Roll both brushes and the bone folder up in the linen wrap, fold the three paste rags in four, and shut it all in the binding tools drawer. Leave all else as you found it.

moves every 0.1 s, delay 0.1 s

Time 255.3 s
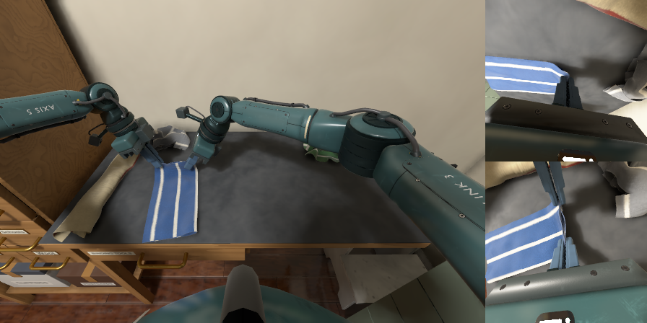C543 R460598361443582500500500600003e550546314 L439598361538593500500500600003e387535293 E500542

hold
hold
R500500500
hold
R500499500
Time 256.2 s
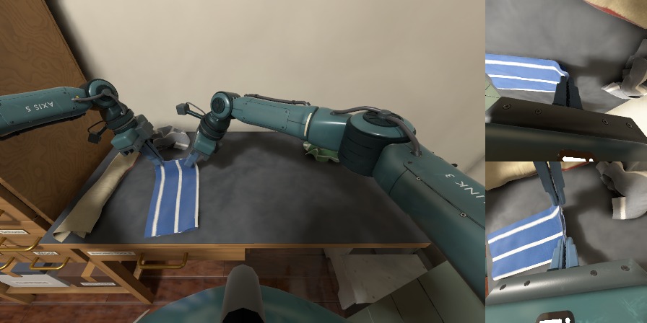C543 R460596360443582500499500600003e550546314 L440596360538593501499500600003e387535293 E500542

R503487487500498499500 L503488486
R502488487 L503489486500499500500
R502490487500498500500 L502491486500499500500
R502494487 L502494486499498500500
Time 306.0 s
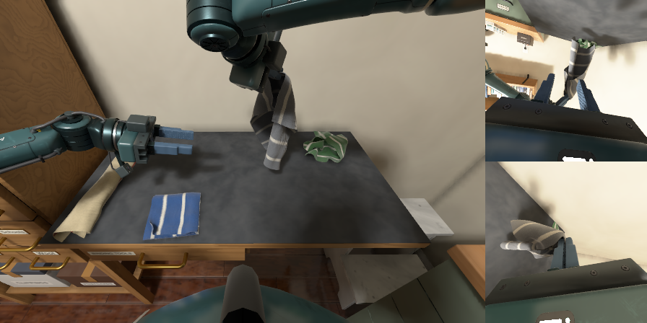C543 R519534362549553570531415543002e562495300 L472564343597521514486500599044e374544275 E500542

hold
hold
hold
hold
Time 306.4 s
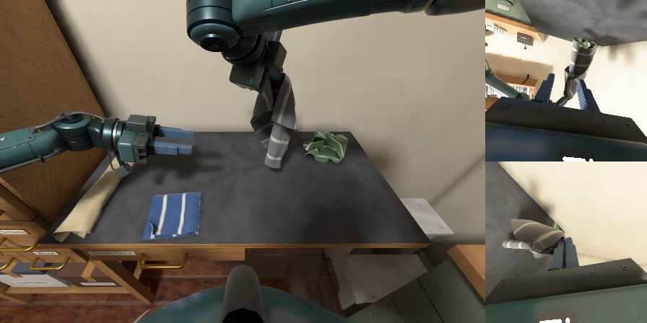C543 R519534362549553570531415543002e562495300 L472564343597521514486500599044e374544275 E500542

hold
hold
hold
hold
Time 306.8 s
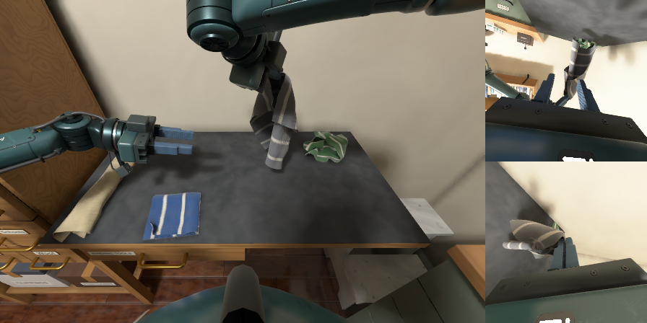C543 R519534362549553570531415543002e562495300 L472564343597521514486500599044e374544275 E500542

hold
hold
hold
hold
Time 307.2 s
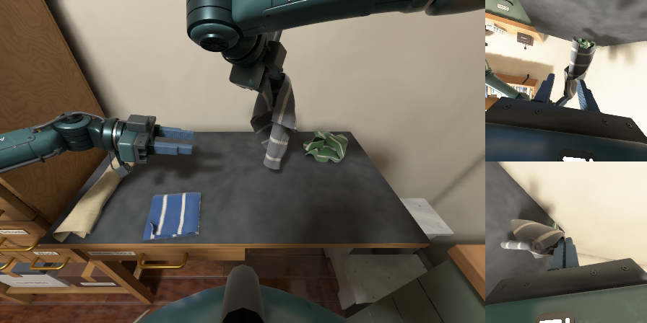C543 R519534362549553570531415543002e562495300 L472564343597521514486500599044e374544275 E500542

hold
hold
hold
hold
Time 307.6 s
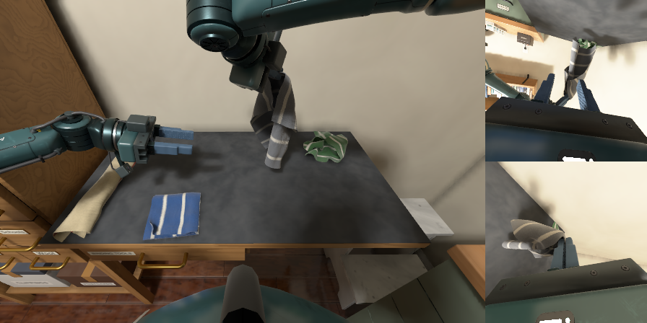C543 R519534362549553570531415543002e562495300 L472564343597521514486500599044e374544275 E500542

hold
hold
hold
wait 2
L508501505500503495497
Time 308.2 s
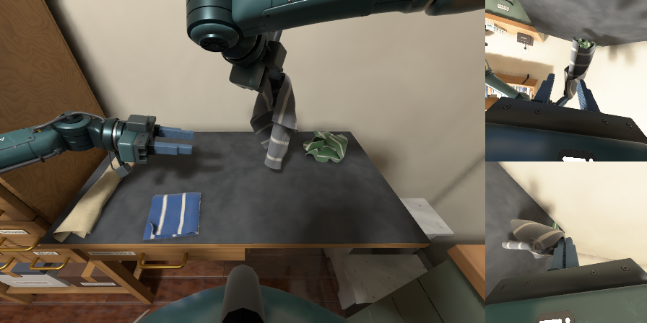C543 R519534362549553570531415543002e562495300 L472564343597521514486500599044e374544275 E500542

L516501511500506489500
L520502514500507486497
L520502514500507486500
L520501513500507486497
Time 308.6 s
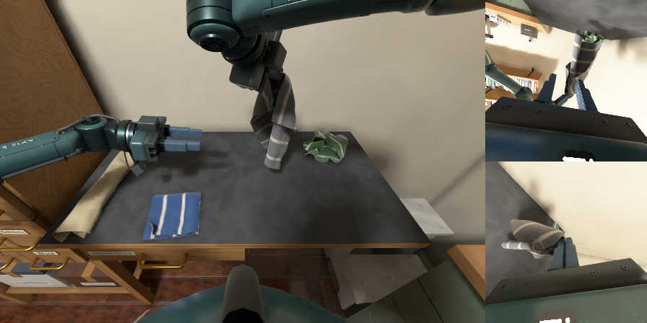C543 R519534362549553570531415543002e562495300 L477565346599509507493501600038e379550282 E500542

L519501513500507486500
L519502514499507487497e528520522
L520501513499507487500e530517522
L522498509500505490497
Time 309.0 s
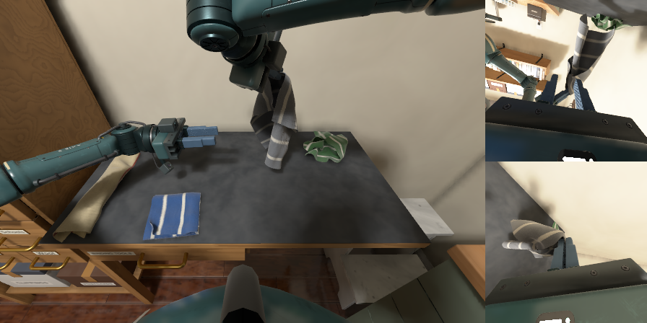C543 R519534362549553570531415543002e562495300 L485566352599489496504502600032e390560292 E500542

L524495504500503493500
L525493502500503494497
L526493501500503494500
L526493502500503494497
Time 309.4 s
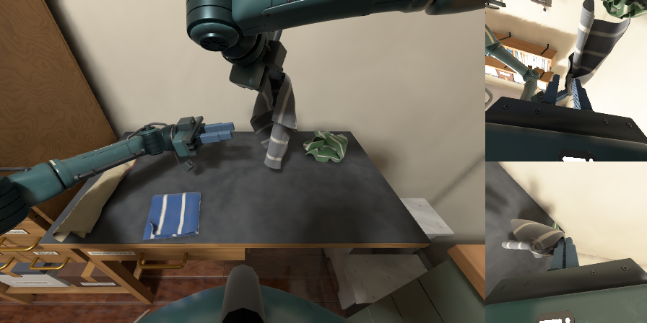C543 R519534362549553570531415543002e562495300 L495564354597477490511501599026e400564299 E500542

L526493502500503494500
L526493501500503494500
L524494501500502495500
L515496501500501497500
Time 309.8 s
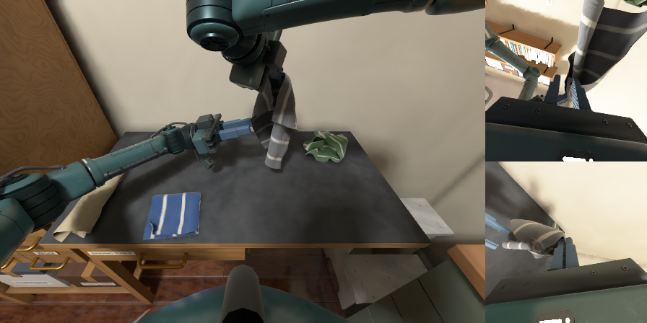C543 R519534362549553570531415543002e562495300 L506561355594468485516500599023e411568303 E500542

hold
L500500500
hold
hold
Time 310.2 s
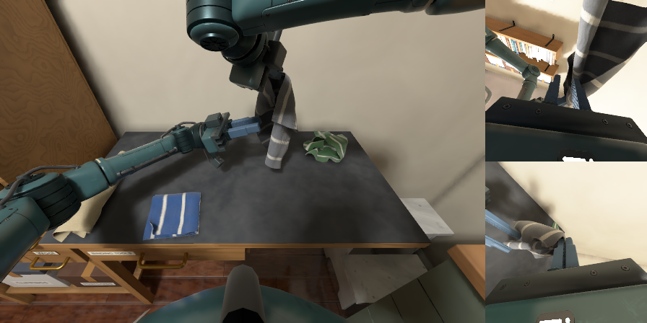C543 R519534362549553570531415543002e562495300 L510560355593466484517500599023e414569304 E500542

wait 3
L503503499
L505505498
L506507497e503500501
L506506498
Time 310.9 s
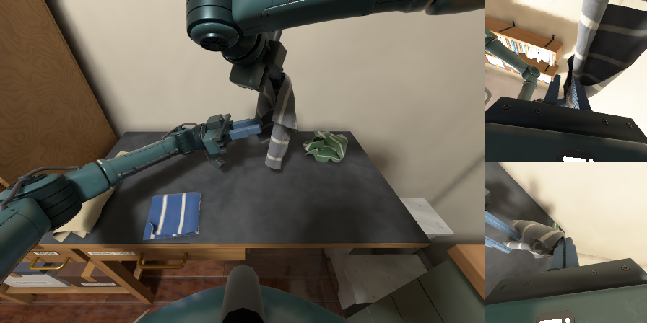C543 R519534362549553570531415543002e562495300 L511561355593466484517500599023e415569304 E500542

L508502498
L509498498
L510495498
L510495498
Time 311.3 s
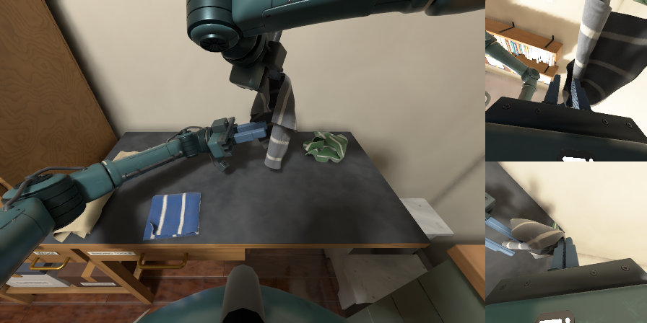C543 R519534362549553570531415543002e562495300 L514562354593466484517500599023e416570305 E500542

L510495498
L510495498
L509493499
L507492499
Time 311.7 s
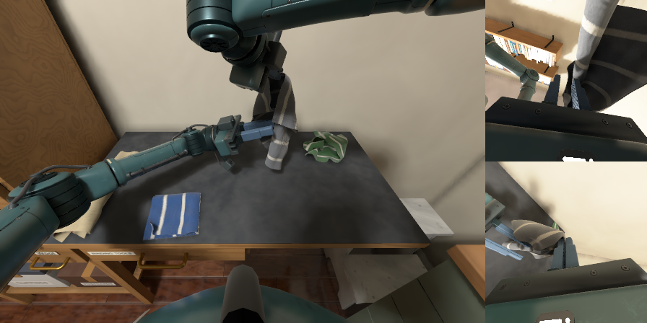C543 R519534362549553570531415543002e562495300 L518560353593466484517500599023e418569305 E500542

L506491499
L506492499
L505495499
L502498500
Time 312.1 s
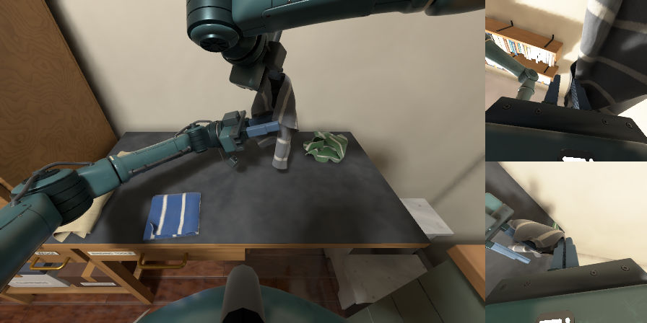C543 R519534362549553570531415543002e562495300 L521557353593466484517500599023e419568306 E500542

hold
hold
hold
hold
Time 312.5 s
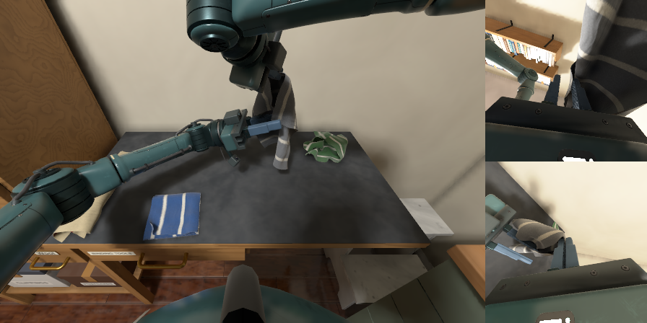C543 R519534362549553570531415543002e562495300 L521556353593466484517500599023e419568307 E500542

hold
hold
hold
hold
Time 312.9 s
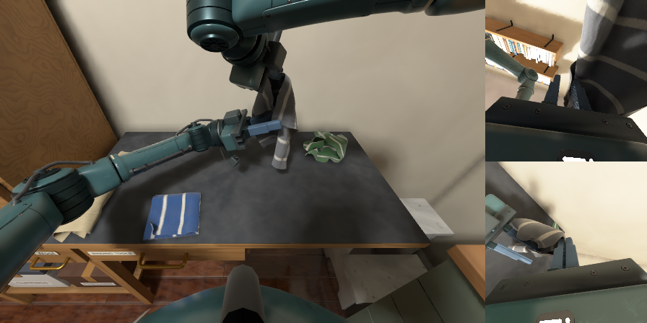C543 R519534362549553570531415543002e562495300 L521556353593466484517500599023e419568306 E500542

hold
hold
hold
hold
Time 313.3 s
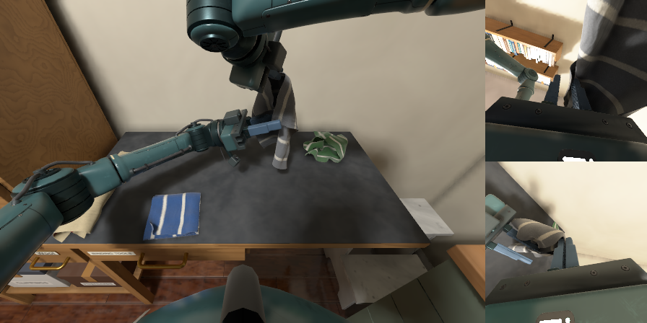C543 R519534362549553570531415543002e562495300 L521556353593466484517500599023e419568306 E500542

hold
L500500500500500500497
hold
L500500500500500500497
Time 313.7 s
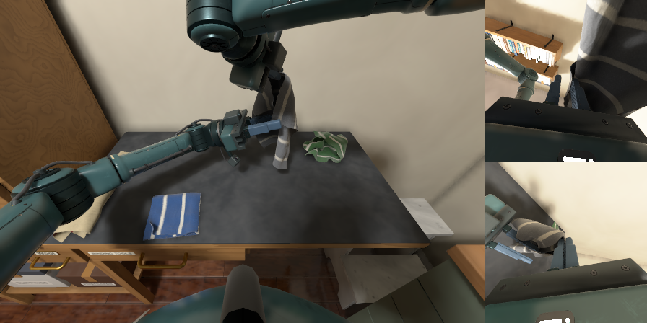C543 R519534362549553570531415543002e562495300 L521556353593466484517500599020e419568306 E500542

hold
L500500500500500500497
hold
L500500500500500500497
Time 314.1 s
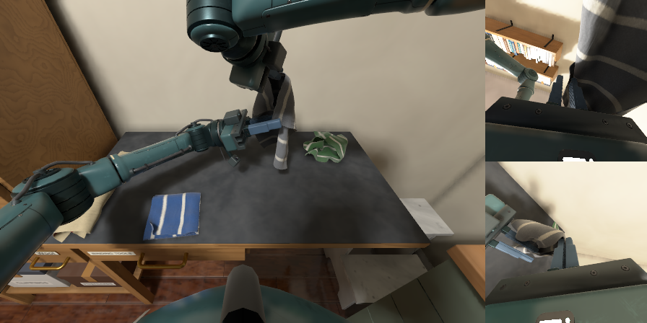C543 R519534362549553570531415543002e562495300 L521556353593466484517500599014e419568306 E500542

hold
L500500500500500500497
hold
L500500500500500500497
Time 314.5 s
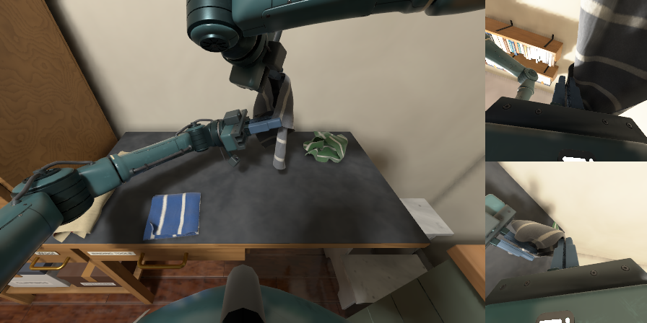C543 R519534362549553570531415543002e562495300 L521556353593466484517500599006e419568306 E500542

hold
hold
hold
hold
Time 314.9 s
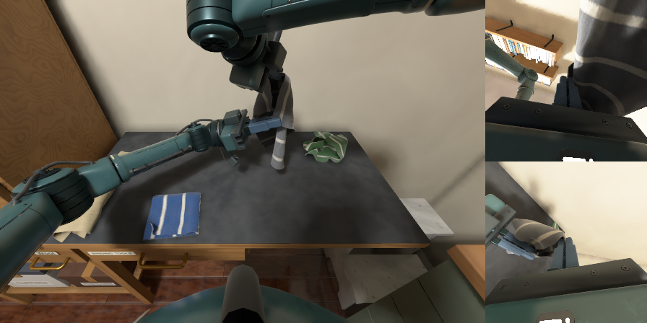C543 R519534362549553570531415543002e562495300 L521556353593466484517500599002e419568306 E500542

L500500499500500500507
hold
L500500500
hold
hold
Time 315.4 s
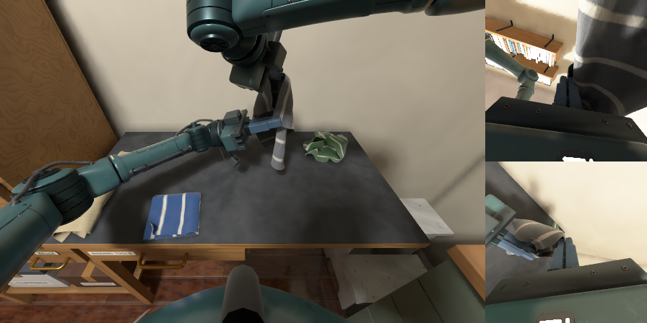C543 R519534362549553570531415543002e562495300 L521556353593466484517500599002e419568306 E500542

hold
hold
hold
hold
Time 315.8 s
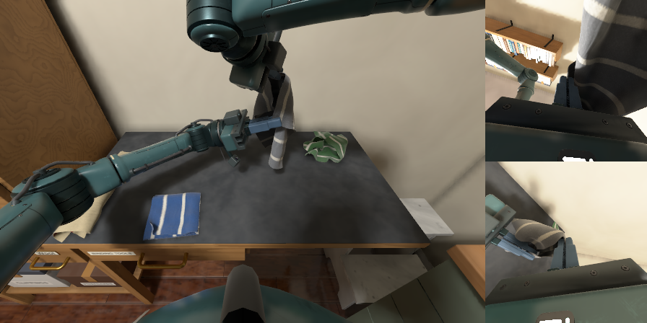C543 R519534362549553570531415543002e562495300 L521556353593466484517500599002e419568306 E500542

hold
hold
hold
hold
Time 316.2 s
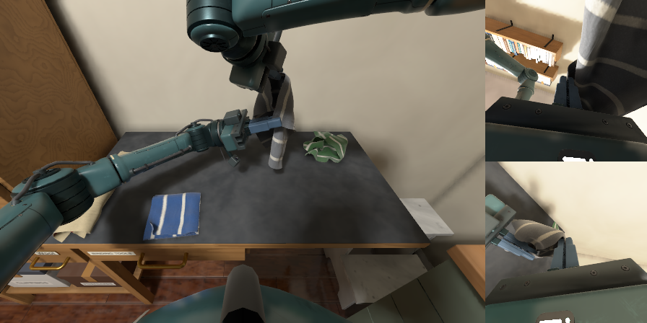C543 R519534362549553570531415543002e562495300 L521556353593466484517500599002e419568306 E500542

hold
hold
hold
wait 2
R503501499496496503500 L495498500500500504500
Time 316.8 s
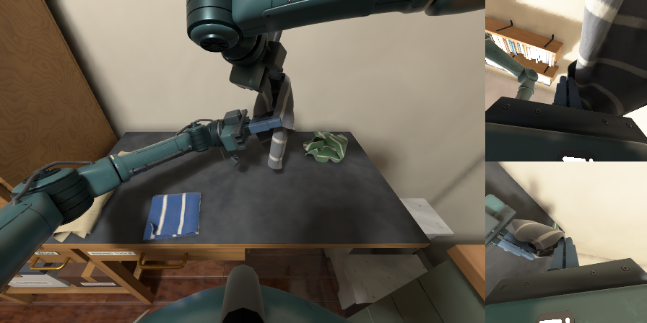C543 R519534362549553570531415543002e562495300 L521556353593466484517500599002e419568306 E500542

R505503499492493507500 L491496500501499508500
R507503498490491509500 L489495500502498511500
R507503498490491509500 L489495499502498511500
R506503498490491509500 L488495500501498511500
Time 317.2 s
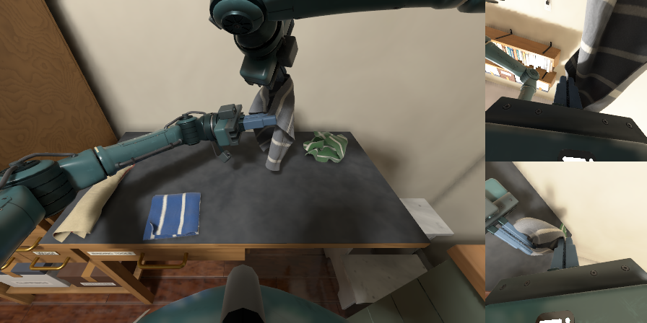C543 R521535361536564568533424555002e570496300 L518555353596477485515500599002e414563306 E500542

R506503498490492509500 L488494500501498510500
R506503498490492509500 L488495500501499510500
R506503498491491509500 L488495500502499511500
R507503497491491509500e523508495 L488495500502498511500
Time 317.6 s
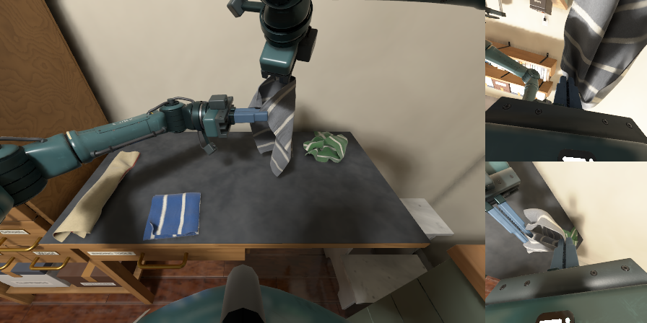C543 R523536360518577561535437569003e581499299 L513552352599492488513501599002e407555305 E500542

R506503497490491509500 L488495499502498511500e487473496
R504504496490491510500 L489492499501499512500e490467497
R502506496490490511507e511508499 L490488500501499514500e493463497
R502507495491489512500e520518497 L491486500501499516500
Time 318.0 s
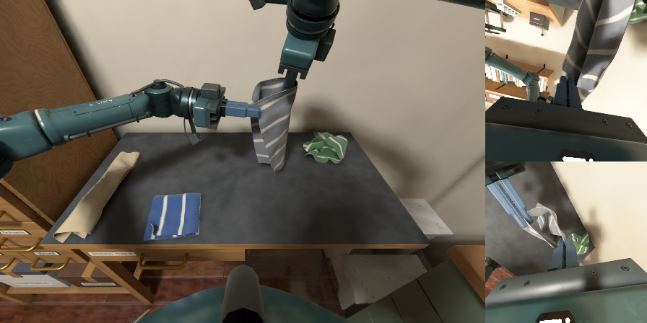C543 R525538358499586551533452582003e590503297 L509550352599509490510500599002e402543304 E500542

R501506494491489512500 L490484499502499516500
R502508494490489512500 L490485499502499516500
R501507494490489512500 L490485500501499516500
R501507494490489512500 L490485500501499516500
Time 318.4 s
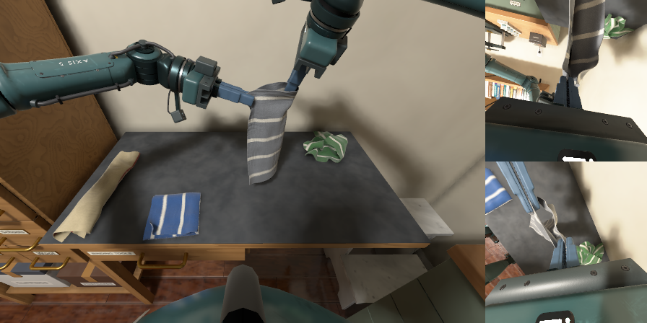C543 R525540356476590537525469592004e597510296 L505543352594532492508500600002e401527302 E500542

R502507494491490511507 L490486500501499514500
R503505497494494507500 L492491501501499509500
R502503499498498502507 L495496500
hold
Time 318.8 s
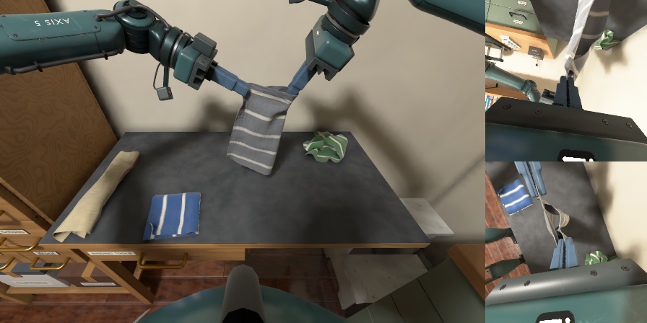C543 R525542354459588525518481597002e602517296 L502539352588547494507500600002e402516300 E500542

hold
hold
hold
hold
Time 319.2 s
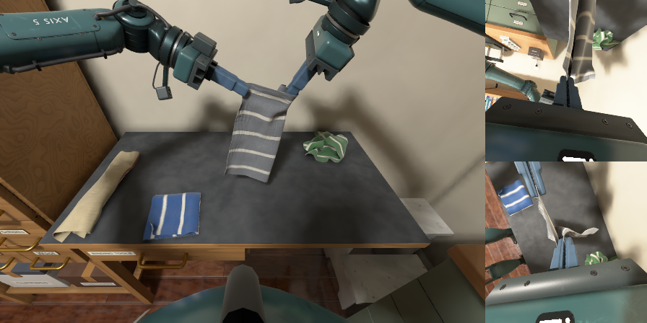C543 R525542354459588525518481597002e602517296 L502539351588547494507500600002e402515300 E500542

hold
hold
R503502500499500498524
hold
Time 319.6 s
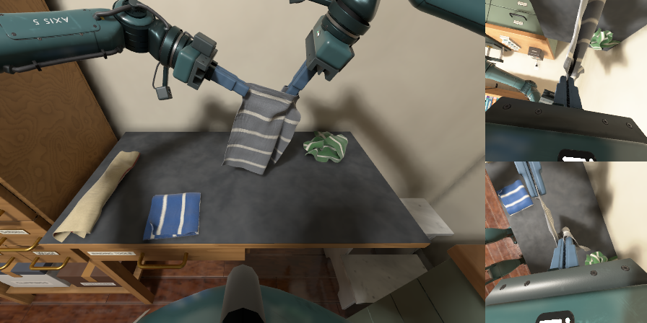C543 R525542354459588525518481597002e602517296 L502539351588547494507500600002e402515300 E500542

hold
hold
L501500500
hold
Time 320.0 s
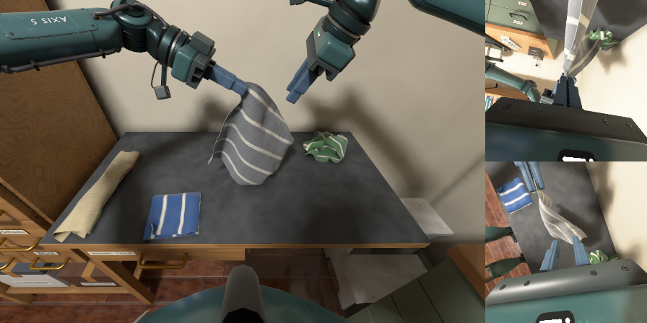C543 R525542354460589524517481597026e602517296 L501538352588547494507500600002e402515300 E500542

hold
hold
hold
hold
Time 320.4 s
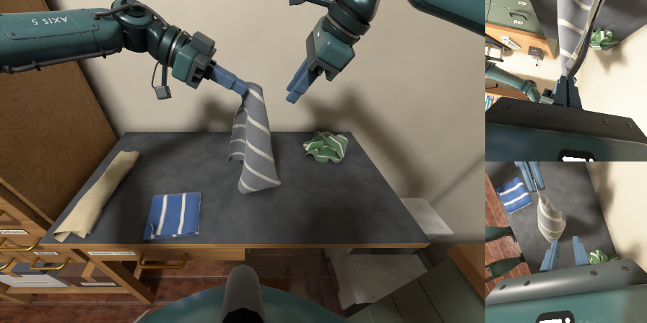C543 R525542354461589524517481597026e602517296 L502538352588547494507500600002e402515300 E500542

hold
hold
hold
R504497500498498504500 L494493499500499504500
